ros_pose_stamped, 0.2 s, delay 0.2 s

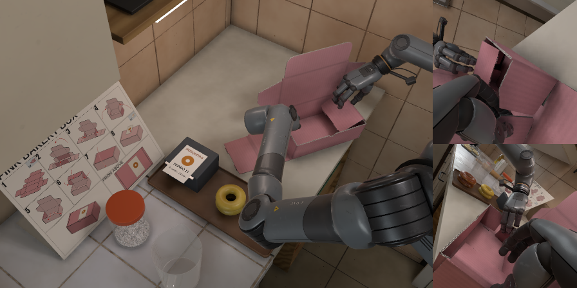R 541 -212 996, 11 24 -97, 14 96 25, 43, tips 15 16 124, 26 75 124, 6 75 124, -13 40 66. L 588 -3 944, 50 -20 -85, 27 96 -7, 0, tips 16 -41 122, 24 -55 124, 6 -53 123, -14 -43 57. Base. Camera -94 638 1995, 54 -32 -78, -50 -86 1
right_pose: {position: {x: 0.5415, y: -0.2115, z: 0.9962}, orientation: {x: 0.076, y: 0.988, z: 0.123, w: 0.048}}
right_gripper: {position: 0.0427}
right_thumb: {thumb_x: 0.0154, thumb_y: 0.0156, thumb_z: 0.1235}
right_index: {index_x: 0.0261, index_y: 0.0750, index_z: 0.1244}
right_middle: {middle_x: 0.0056, middle_y: 0.0746, middle_z: 0.1241}
right_ring: {ring_x: -0.0131, ring_y: 0.0402, ring_z: 0.0664}
left_pose: {position: {x: 0.5877, y: -0.0033, z: 0.9445}, orientation: {x: 0.120, y: 0.953, z: -0.070, w: 0.269}}
left_gripper: {position: 0.0000}
left_thumb: {thumb_x: 0.0157, thumb_y: -0.0408, thumb_z: 0.1222}
left_index: {index_x: 0.0242, index_y: -0.0548, index_z: 0.1242}
left_middle: {middle_x: 0.0056, middle_y: -0.0530, middle_z: 0.1235}
left_ring: {ring_x: -0.0136, ring_y: -0.0430, ring_z: 0.0567}
base: {forward: 0.0000, left: 0.0000, turn_left: 0.000}

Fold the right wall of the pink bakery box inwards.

right_pose: {position: {x: 0.5437, y: -0.2015, z: 0.9783}, orientation: {x: 0.074, y: 0.987, z: 0.137, w: 0.042}}
right_gripper: {position: 0.0285}
right_thumb: {thumb_x: 0.0173, thumb_y: 0.0272, thumb_z: 0.1230}
right_index: {index_x: 0.0259, index_y: 0.0750, index_z: 0.1243}
right_middle: {middle_x: 0.0056, middle_y: 0.0747, middle_z: 0.1240}
right_ring: {ring_x: -0.0133, ring_y: 0.0398, ring_z: 0.0665}
left_pose: {position: {x: 0.5872, y: -0.0016, z: 0.9312}, orientation: {x: 0.123, y: 0.956, z: -0.069, w: 0.257}}
left_thumb: {thumb_x: 0.0213, thumb_y: -0.0677, thumb_z: 0.1093}
left_index: {index_x: 0.0231, index_y: -0.0391, index_z: 0.1171}
left_middle: {middle_x: 0.0056, middle_y: -0.0403, middle_z: 0.1170}
left_ring: {ring_x: -0.0135, ring_y: -0.0430, ring_z: 0.0567}
